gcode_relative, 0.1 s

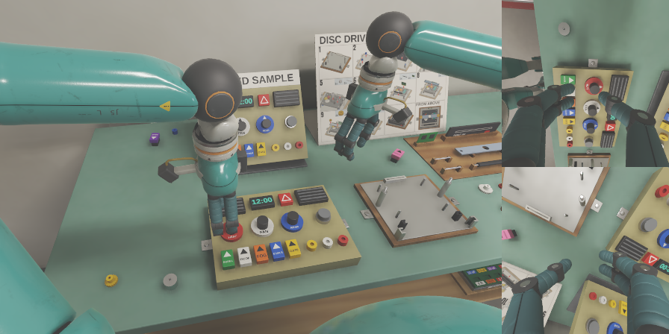R 521 -176 927, 0 0 -100, -50 86 0, 40, tips 0 -29 145, 12 28 146, -12 28 146. L 391 133 923, 3 -1 -100, 100 -1 3, 35, tips 0 28 147, 12 -24 147, -12 -24 147. Base. Camera 69 153 1319, 73 -16 -67, -20 -98 1

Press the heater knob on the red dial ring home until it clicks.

T1 G91 G1 X0.0 Y0.0 Z0.0 A0.0 B0.0 C0.0 S39.7
T2 G91 G1 X-7.3 Y22.6 Z2.2 A0.2 B0.4 C0.0 S41.2
